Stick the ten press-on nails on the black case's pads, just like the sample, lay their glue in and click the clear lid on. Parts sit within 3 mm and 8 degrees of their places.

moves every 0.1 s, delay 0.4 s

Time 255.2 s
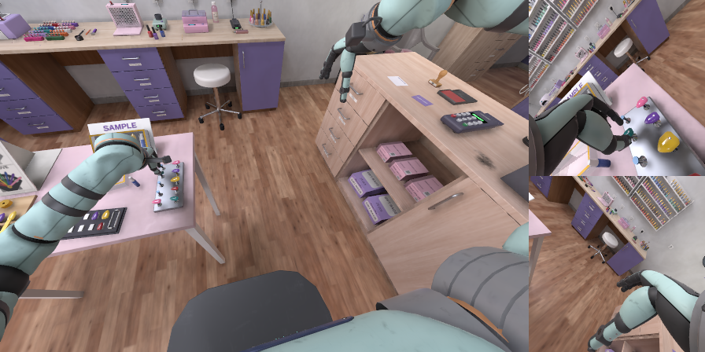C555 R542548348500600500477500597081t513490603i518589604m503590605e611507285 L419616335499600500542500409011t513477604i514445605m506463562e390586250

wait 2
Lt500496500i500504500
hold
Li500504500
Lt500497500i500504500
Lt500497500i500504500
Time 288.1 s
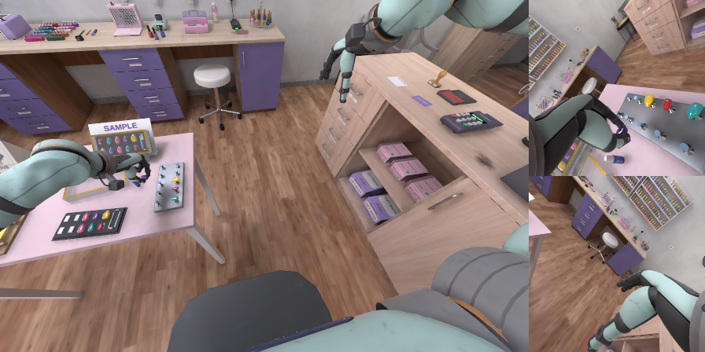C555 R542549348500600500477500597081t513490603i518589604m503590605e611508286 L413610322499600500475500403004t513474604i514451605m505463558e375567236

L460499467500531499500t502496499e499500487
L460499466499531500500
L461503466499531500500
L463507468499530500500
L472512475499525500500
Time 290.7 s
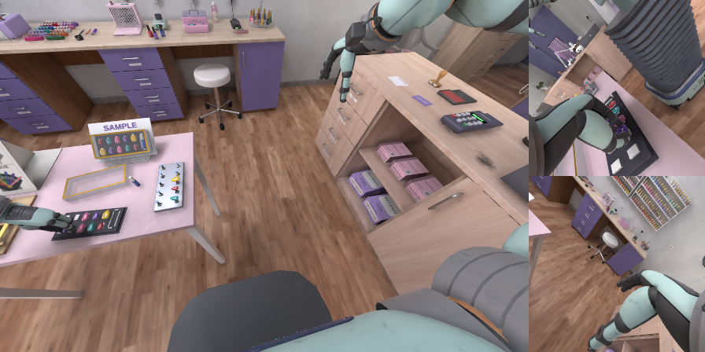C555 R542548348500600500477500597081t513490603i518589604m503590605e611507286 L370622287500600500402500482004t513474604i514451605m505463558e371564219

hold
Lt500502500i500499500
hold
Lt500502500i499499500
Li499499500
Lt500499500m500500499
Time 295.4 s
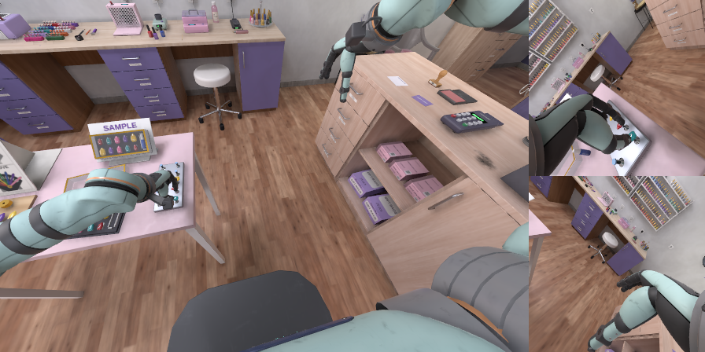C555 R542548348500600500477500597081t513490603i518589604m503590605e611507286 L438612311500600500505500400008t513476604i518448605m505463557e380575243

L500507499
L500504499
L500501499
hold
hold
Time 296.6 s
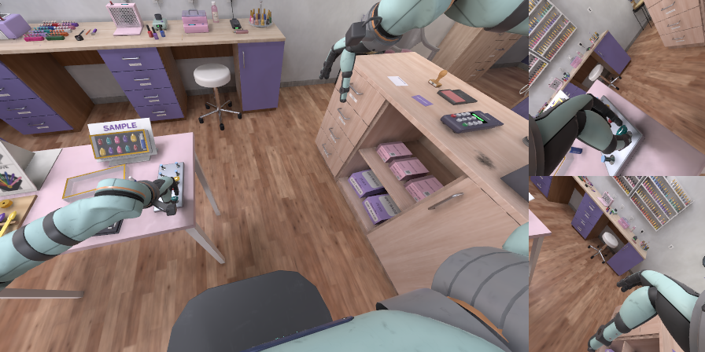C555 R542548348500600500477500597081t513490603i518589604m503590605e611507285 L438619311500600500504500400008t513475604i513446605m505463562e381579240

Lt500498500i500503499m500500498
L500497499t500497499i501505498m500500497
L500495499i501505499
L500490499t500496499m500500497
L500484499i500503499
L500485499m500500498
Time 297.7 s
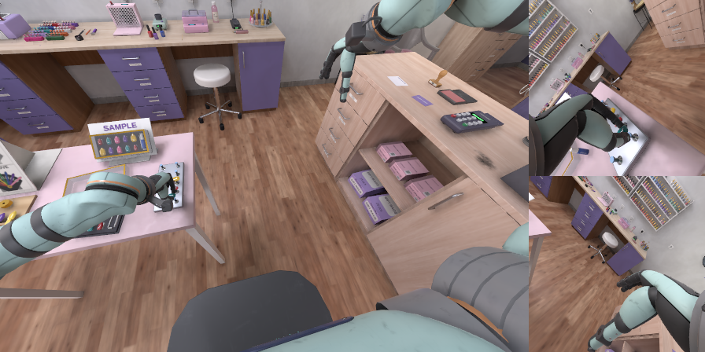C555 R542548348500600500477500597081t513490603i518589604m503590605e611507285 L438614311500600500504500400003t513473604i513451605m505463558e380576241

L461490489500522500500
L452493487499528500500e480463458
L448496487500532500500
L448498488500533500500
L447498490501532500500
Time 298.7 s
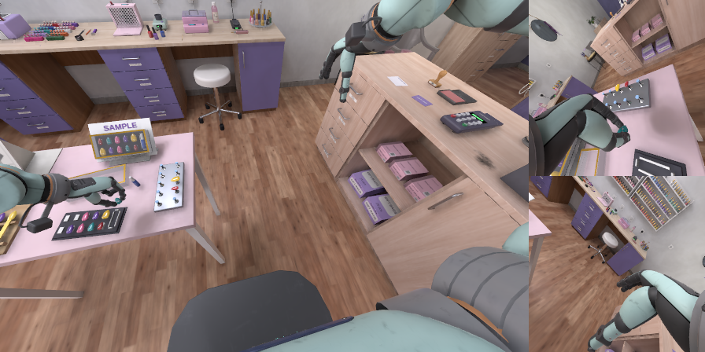C555 R542548348500600500477500597081t513490603i518589604m503590605e611507286 L401610303500600500436500423003t513472604i513451605m505463558e369553217

L464512490500526501500
L477516493499519502500
L487514496499511502500
L493509497
L497504498
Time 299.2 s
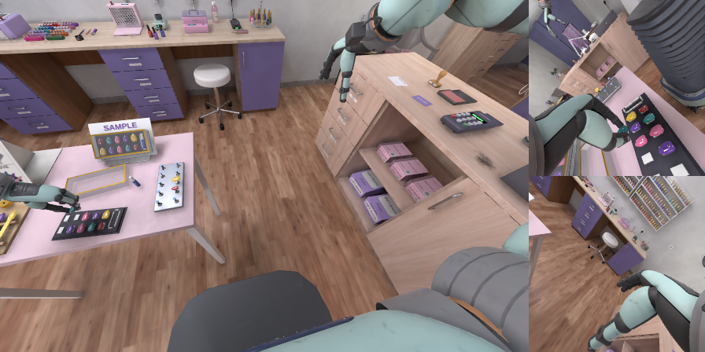C555 R542548348500600500477500597081t513490603i518589604m503590605e612507286 L374612297501600501404502471003t513472604i513451605m505463558e370558222

hold
hold
hold
hold
hold
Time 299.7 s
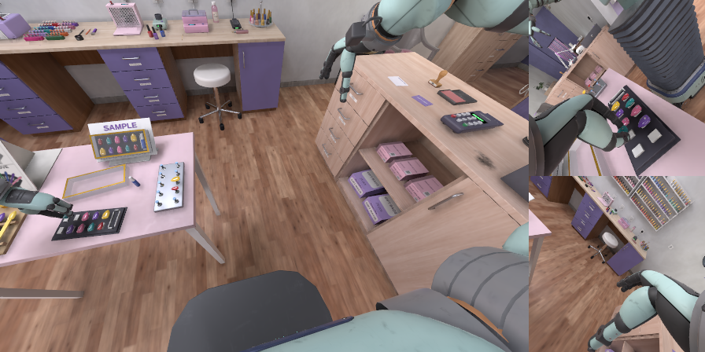C555 R542548348500600500477500597081t513490603i518589604m503590605e612507285 L368618295500600500401500484003t513472604i513451605m505463558e372563228

L502498499
hold
hold
L502505499
L502511500
L501510500
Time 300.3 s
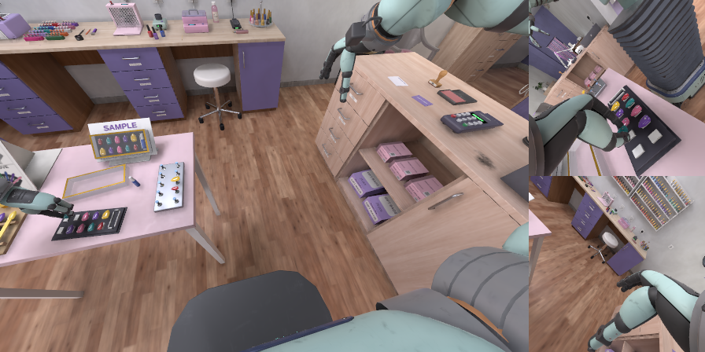C555 R542548348500600500477500597081t513490603i518589604m503590605e611507286 L368618295500600500401500484003t513472604i513451605m505463558e372563228

L501506499
L501504499500500500500
L501502499
hold
hold
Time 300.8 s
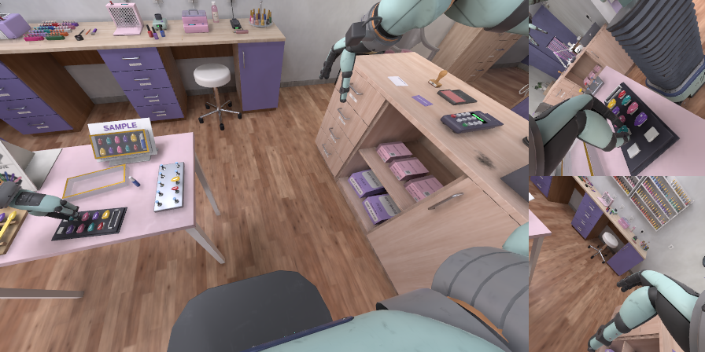C555 R542548348500600500477500597081t513490603i518589604m503590605e611507285 L369622295500600500401500484003t513472604i513451605m505463558e372565229

hold
Lt500502500i500499500
hold
Li500499500
Li500499500
hold
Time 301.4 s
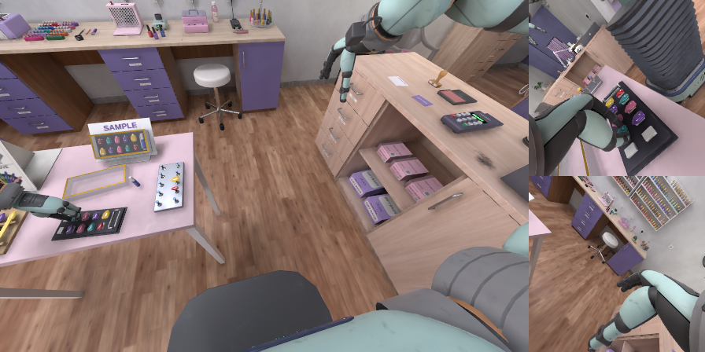C555 R542548348500600500477500597081t513490603i518589604m503590605e611507286 L369623295500600500401500484003t513472604i513450605m505463558e373566229

Lt500499500
hold
Lt500500501i500499500
Lt500501500
hold
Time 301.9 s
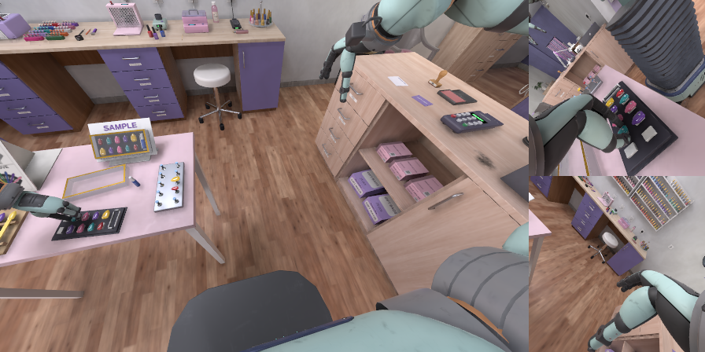C555 R542548348500600500477500597081t513490603i518589604m503590605e611507286 L369623295500600500401500484006t513474604i513449605m505463558e373566229

hold
L501491499
L501482499500499500500
L504476501500493500500
L510473504500485500500
L522476509500476500500
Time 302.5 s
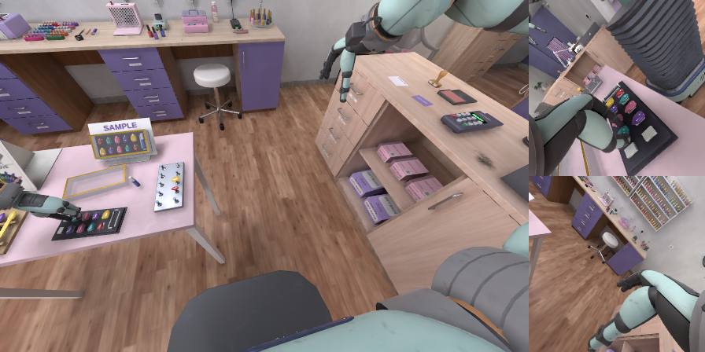C555 R542548348500600500477500597081t513490603i518589604m503590605e611507286 L369623295500600500401500484007t513475604i513448605m505463558e373566229

L534481515500469500500
L541489520500465500500
L543495522501464500500
L544499522501464499500
L545499522501464499500
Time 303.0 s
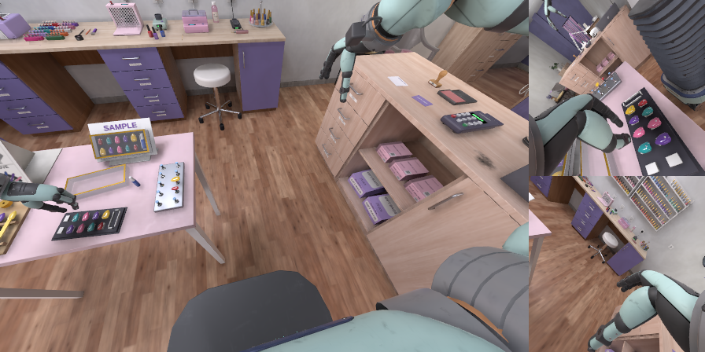C555 R542548348500600500477500597081t513490603i518589604m503590605e612507286 L375611299499600499410499457007t513475604i513448605m505463558e370559223

L545499521501464500500
L545498521501464500500
L546498522502464500500
L545498523502464500500
L544498523501464500500
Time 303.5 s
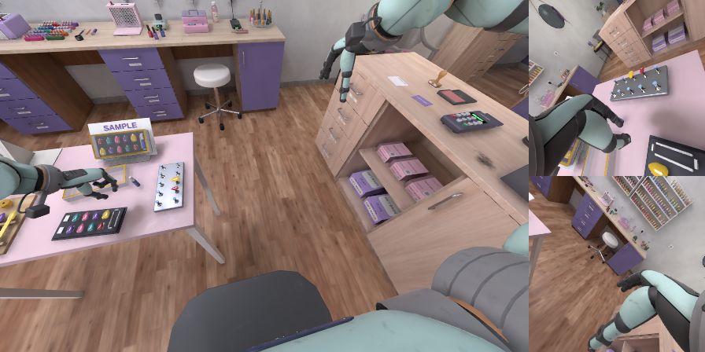C555 R542548348500600500477500597081t513490603i518589604m503590605e611507286 L398610311499600498456498410007t513475604i513448605m505463558e369554221

L542498522501465500500
L535500517501472500500
L527502512501480500500
L518503507501489500500
L511502504
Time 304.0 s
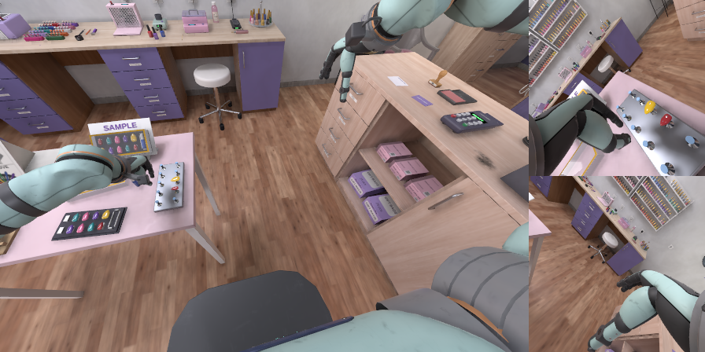C555 R542548348500600500477500597081t513490603i518589604m503590605e611507286 L422610323500600499522499402007t513475604i513448605m505463558e376565241

L505500501
L501499500500500500500
L500499499
hold
L500500499t500503500i499496500m500500502
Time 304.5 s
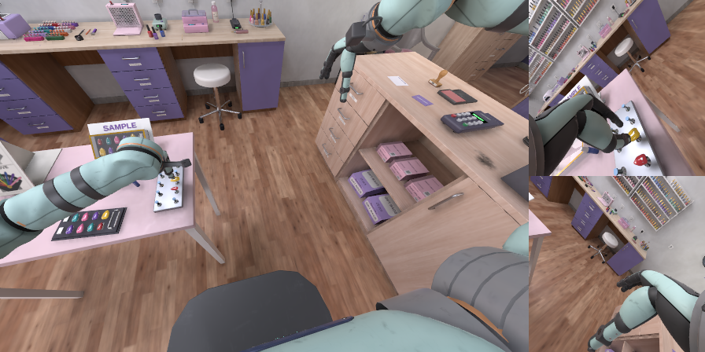C555 R542548348500600500477500597081t513490603i518589604m503590605e611507285 L433612329500600500546500411007t513475604i513448605m505463558e387572258

L500506499t500505500i499493500
L501512499500501500500m500500502
L501513499m500500502
L501511499500501500500m500500502
L501507499m500500502
L500503499
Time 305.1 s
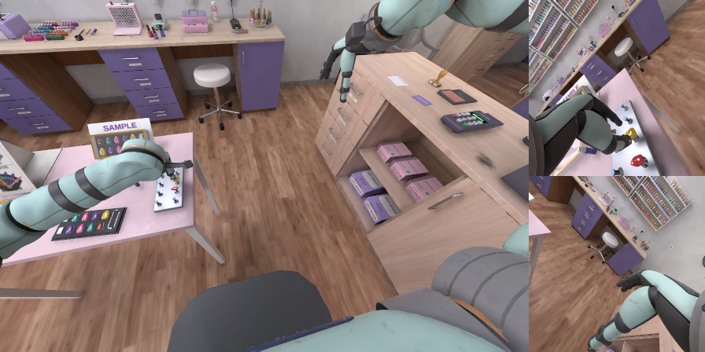C555 R542548348500600500477500597081t513490603i518589604m503590605e611507285 L433614329500600500546500411012t512478604i513444605m505463559e388573258

L499501499m500500501
hold
hold
hold
hold
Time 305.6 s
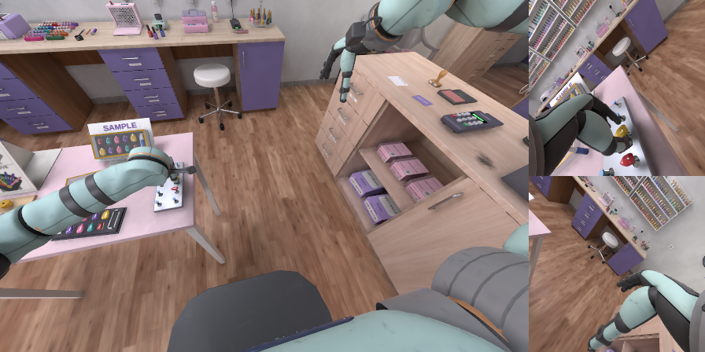C555 R542548348500600500477500597081t513490603i518589604m503590605e611507285 L434619329500600500544500410015t512480604i512441605m505463562e389576257

hold
L499498498
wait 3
Lt500496500i500505500
hold
Lt500496500i500505500
Lt500496500i500504500
hold
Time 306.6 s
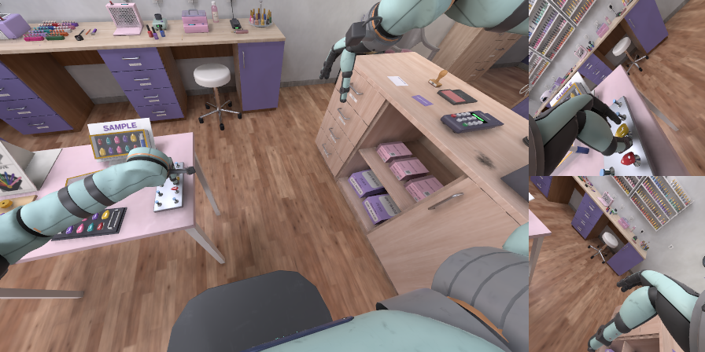C555 R542548348500600500477500597081t513490603i518589604m503590605e611507285 L433619329500600500544500410015t512480604i512441605m505463562e388576257

Li501504499
L500499499t501498499m500500498
Lt501497499i501505499m500500497
L500497499
L500494499m500500497
L500490499
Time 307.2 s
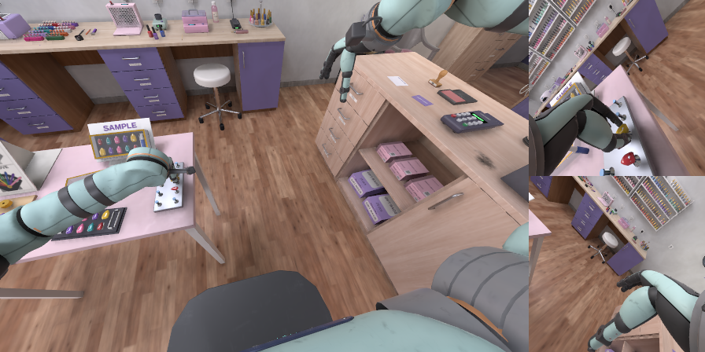C555 R542548348500600500477500597081t513490603i518589604m503590605e611507285 L433619329500600500544500410006t513474604i513448605m505463562e388576257

L500485499t500496499i500503499
L500485499
hold
L500497499
hold
L500498499
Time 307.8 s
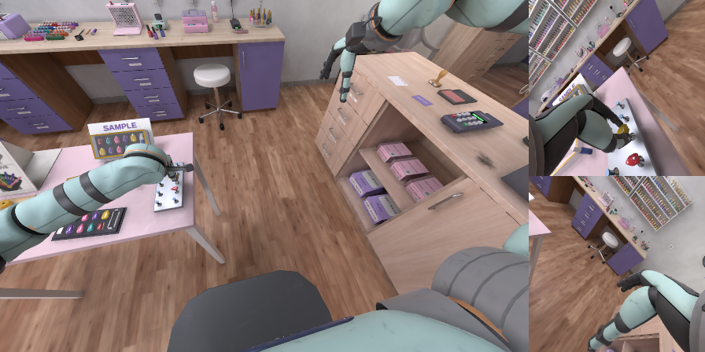C555 R542548348500600500477500597081t513490603i518589604m503590605e611507285 L433615329500600500544500410006t513474604i513449605m506463558e388574257

L494495495500504500500
L484490489500511500500
L472489482500519499500
L461492475500528499500
L456495471500534500500
L455497471500535500500
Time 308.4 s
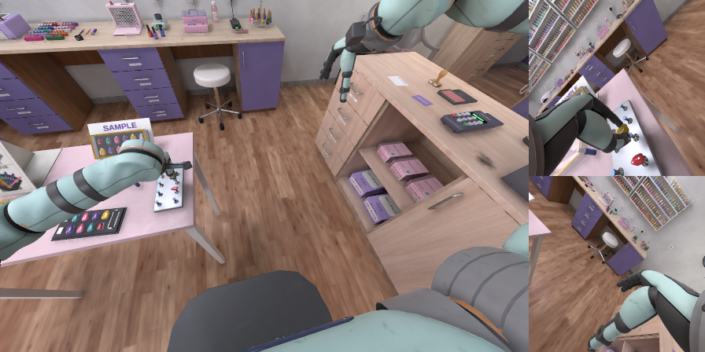C555 R542548348500600500477500597081t513490603i518589604m503590605e611507285 L432613328500600500542500409006t513474604i513448605m506463558e387573256

L454498471499536500500
L454498472500536500500
L454498473500535499500
L453499473500535499500
L454498472500535500500
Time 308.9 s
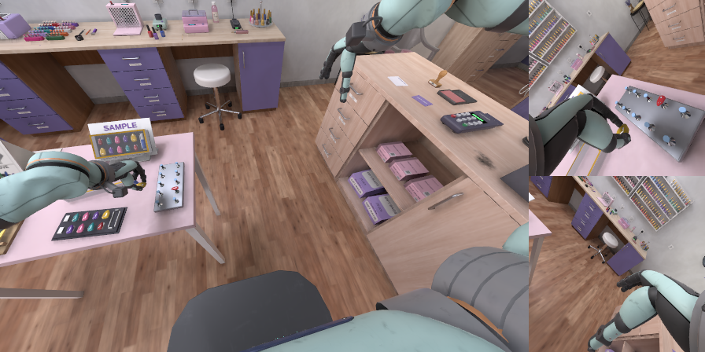C555 R542548348500600500477500597081t513490603i518589604m503590605e612508286 L413610316500600499491499400006t513474604i513448605m506463558e371559230

L455498471500536500500
L455500471500536499500
L456504472499536499500
L463510475499531500500
L473515482499524500500
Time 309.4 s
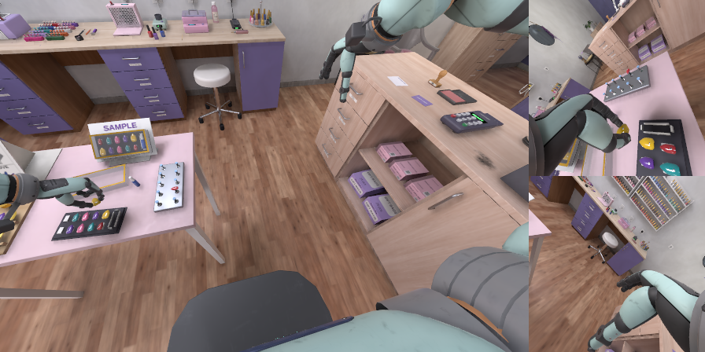C555 R542548348500600500477500597081t513490603i518589604m503590605e611507286 L387610301499600500432499427006t513474604i513448605m506463558e368548215

L483515487499516501500
L490511492499507501500
L495507495
L499502497
hold
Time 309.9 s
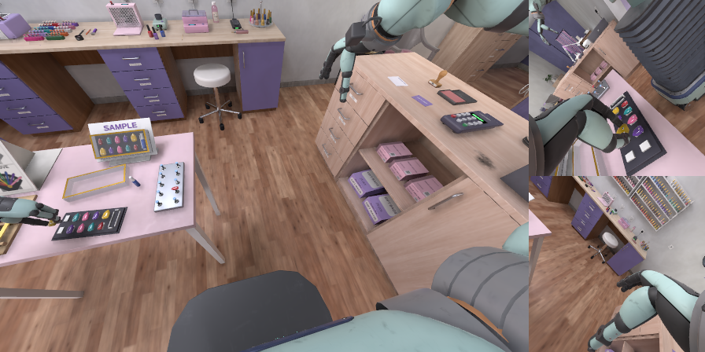C555 R542548348500600500477500597081t513490603i518589604m503590605e612507286 L366614288501600501403501478006t513474604i513448605m506463558e369555219

hold
hold
hold
hold
L502498499
hold
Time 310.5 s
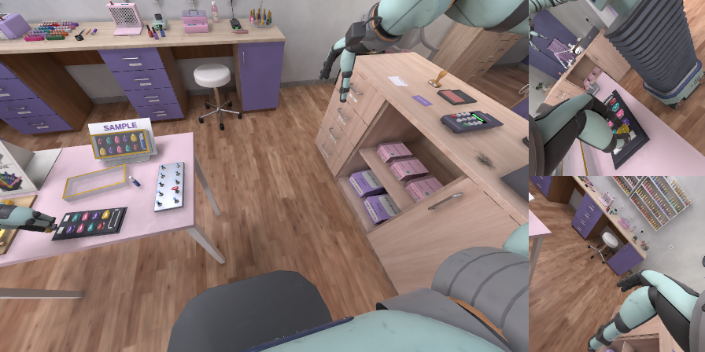C555 R542548348500600500477500597081t513490603i518589604m503590605e611507286 L363618286500600500401500484006t513474604i513448605m506463558e370558221

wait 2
L500505500
L500512500
L501511500
L501507499500499500500
L501504499
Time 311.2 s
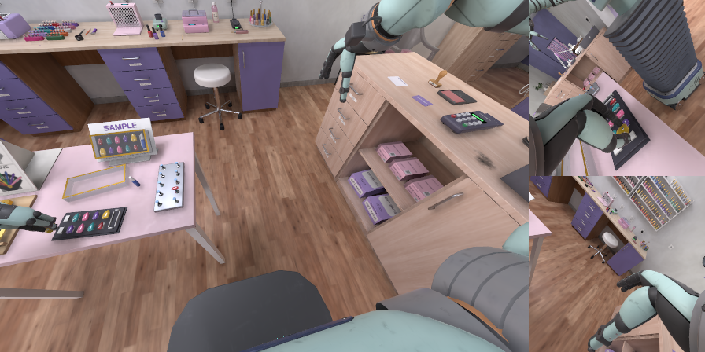C555 R542548348500600500477500597081t513490603i518589604m503590605e611507286 L363618286500600500401500484006t513474604i513448605m506463558e370558221

L501502499
hold
L501499499
hold
hold
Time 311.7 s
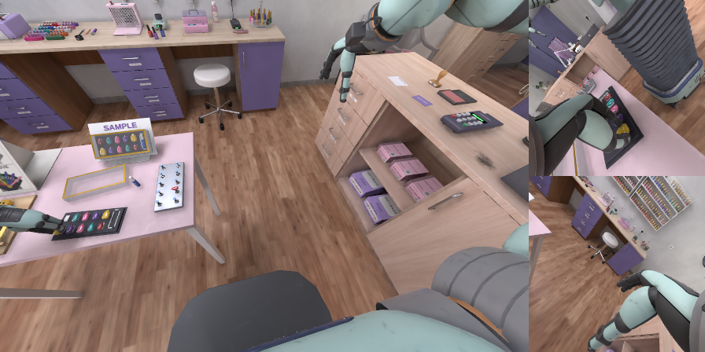C555 R542548348500600500477500597081t513490603i518589604m503590605e612507286 L363623286500600500402500483006t513474604i513448605m506463558e370561222

Lt499502500i500499500
hold
Lt499502500i500499500
Lt500502500i500499500
Lt500501500
Li501499500
Li501499500
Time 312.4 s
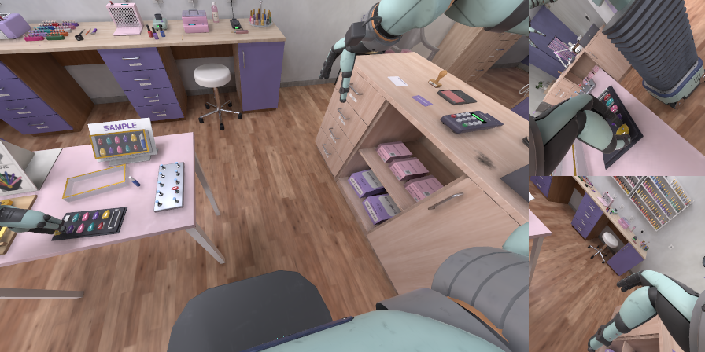C555 R542548348500600500477500597081t513490603i518589604m503590605e611507286 L363624286500600500402500483008t512476604i513447605m506463558e371562222

Lt500501500
hold
Li501499500
hold
hold
Li501500500
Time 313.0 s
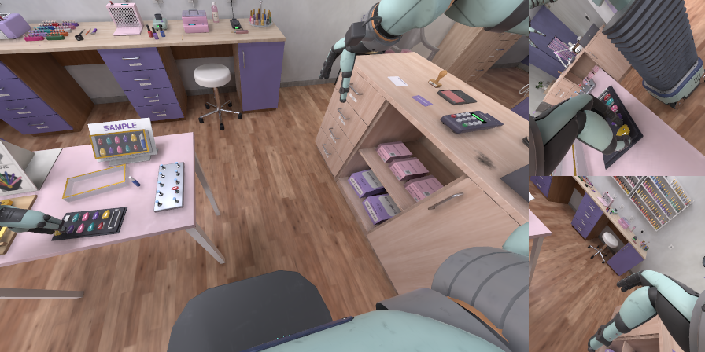C555 R542548348500600500477500597081t513490603i518589604m503590605e611507286 L363624286500600500402500483010t512477604i514446605m505463558e370562222

L501494499
L501487499
L503479500500497500500i501500500
L507472502500491500500
L518472507500483500500e496477486
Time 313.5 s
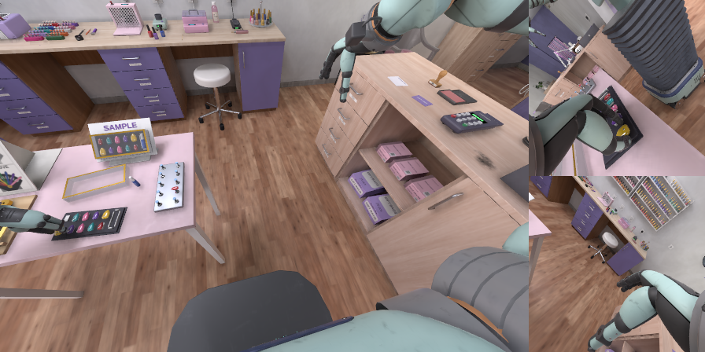C555 R542548348500600500477500597081t513490603i518589604m503590605e611507286 L363624286500600500402500483011t512478604i515445605m505463558e370562222

L533478514500475500500i501500500
L544487519500470500500
L549494522501469500500
L550498522501468500500i501500500
L550499522501468499500
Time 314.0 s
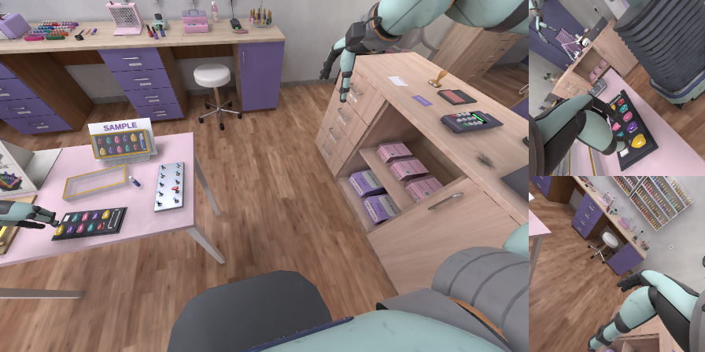C555 R542548348500600500477500597081t513490603i518589604m503590605e612507286 L367613288500600500405500469011t512478604i516445605m505463558e369553217

L550498522501468499500
L551498522501468499500
L551498522501469500500
L551498523501469500500
L550498524502468500500
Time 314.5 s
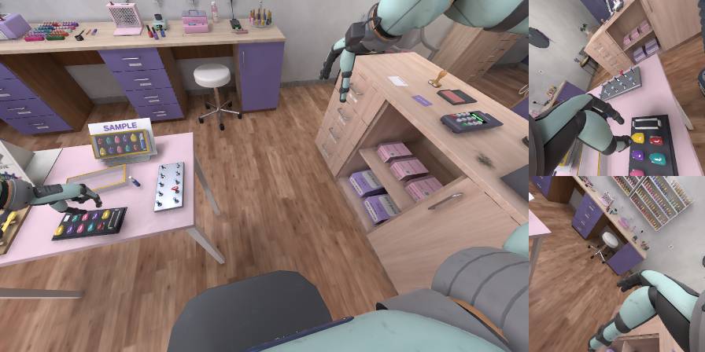C555 R542548348500600500477500597081t513490603i518589604m503590605e611507286 L392610299499600499438498422011t512478604i518446605m505463558e368546214

L549498523502468500500
L544498520502472500500
L535500516501478500500
L525502510501486500500
L516502506
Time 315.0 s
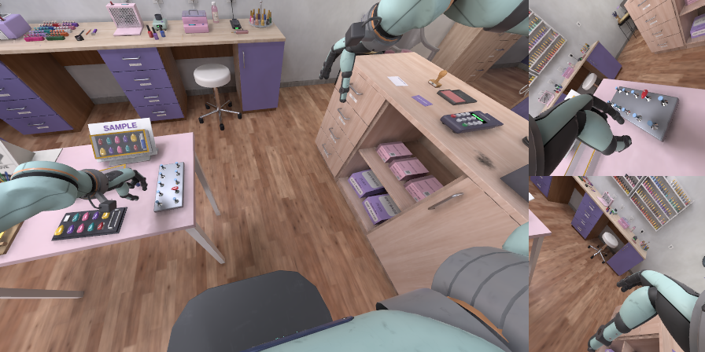C555 R542548348500600500477500597081t513490603i518589604m503590605e611507286 L419610312499600498491498400011t512478604i518446605m505463558e371558231

L509501503
hold
hold
hold
hold
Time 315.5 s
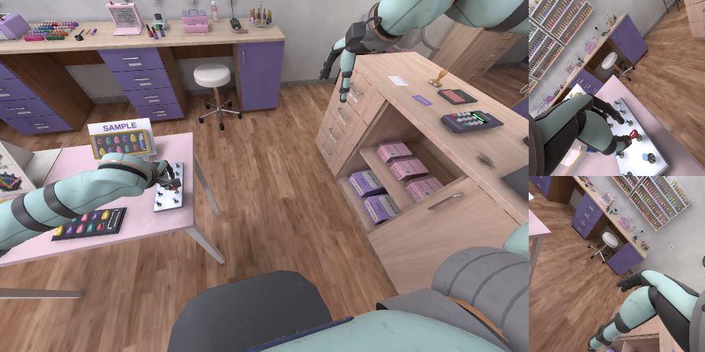C555 R542548348500600500477500597081t513490603i518589604m503590605e611507285 L435611320499600500525500403011t512478604i518446605m505463558e382570251

hold
L499499498
hold
L499499499
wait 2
L500506498t500499500i496499500m500500505
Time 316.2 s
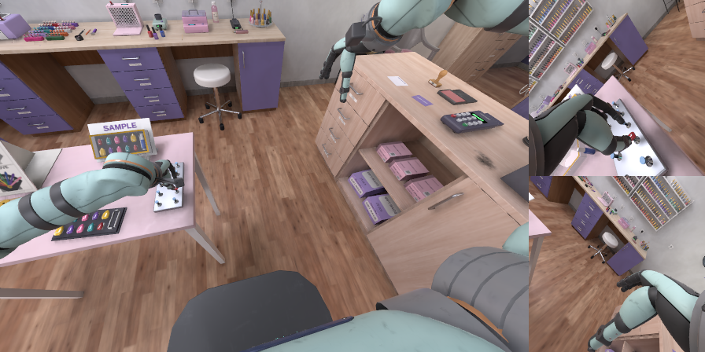C555 R542548348500600500477500597081t513490603i518589604m503590605e611507285 L436612320500600500525500403011t512478604i518446605m505463558e382570252

L499513498t501497500i495500500
L499514498499500499500t501490498i497507498m500500502
L500511498t501498500i498501500m500500501
L500507499t500503501i499498501
L500504499i499496501
hold
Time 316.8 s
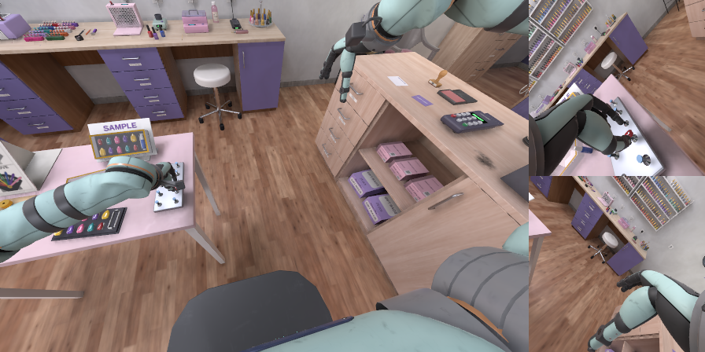C555 R542548348500600500477500597081t513490603i518589604m503590605e611507285 L436615320500600500525500403010t512477604i515445605m505463561e383572251

Li500499500
hold
hold
L500498500
hold
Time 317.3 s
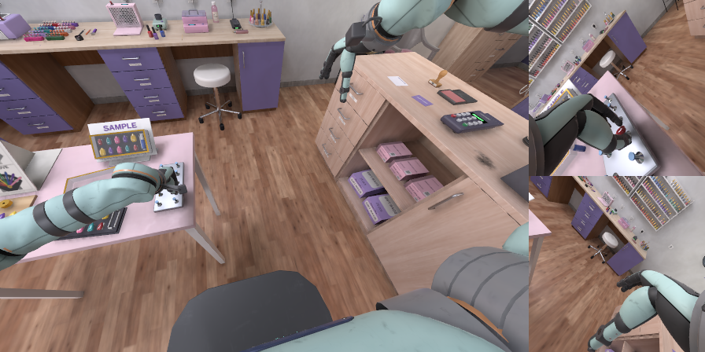C555 R542548348500600500477500597081t513490603i518589604m503590605e611507285 L436619320500600499525499403011t512477605i513445606m505463562e383574250

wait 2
Lt500494500i500506500
hold
Lt500494500i500506500
Lt501496499i501505499
Lt501495498i501505498m500500498
Lt500494498i501506498m500500497
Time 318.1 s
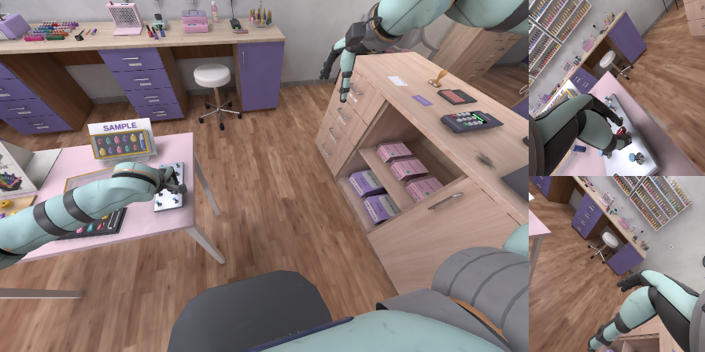C555 R542548348500600500477500597081t513490603i518589604m503590605e611507285 L436619320500600499525499403007t513475605i513447606m506463562e383574250

L500497499
L500494499t500495499m500500497
L500489499
L500484499
L500486499
